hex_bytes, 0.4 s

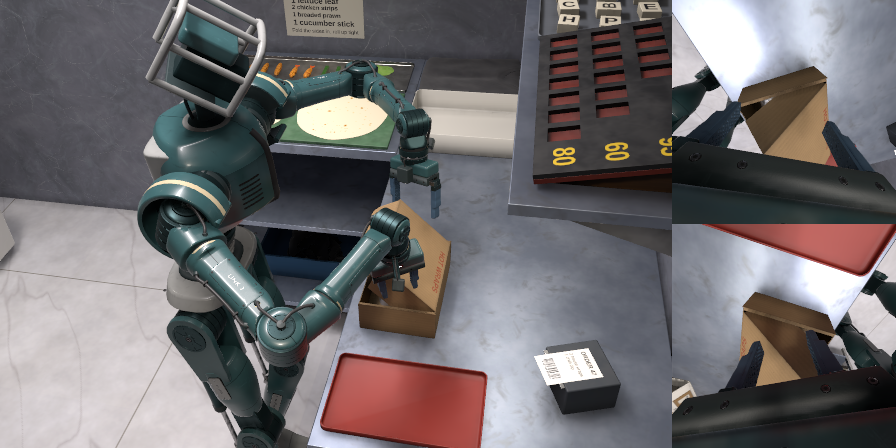R 65 1090 1140, 9 97 22, -96 14 -25, 57. L 122 1079 1404, 1 98 -21, 72 -15 -67, 108. Base. Camera 2128, -4 62 78, 100 6 0

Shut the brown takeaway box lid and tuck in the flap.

AD66C27C481875B860F8F5AC7F167F670A3376304D800800800
